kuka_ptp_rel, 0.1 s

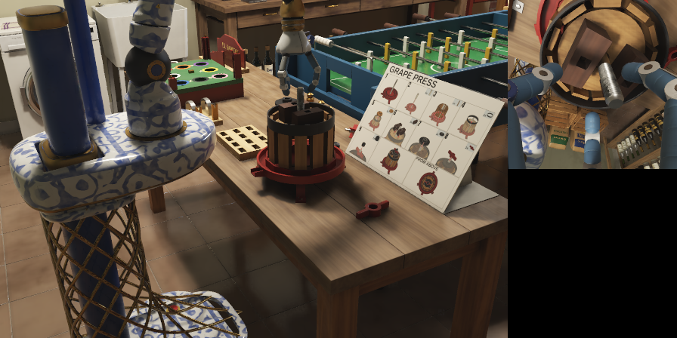R joints -4 13 -16 116 -6 54 85, 424 -101 262, -6 -13 -99, -5 -99 13, 67, tips 0 -42 147, 36 20 146, -36 21 147. Torso joints 580. Base. Camera -315 -1265 707, 41 79 -45, 88 -48 -4

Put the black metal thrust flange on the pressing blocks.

PTP_REL {A1 -0.08, A2 -0.64, A3 -0.03, A4 -0.30, A5 -0.14, A6 0.91, A7 0.03}
GRIP(67.9)
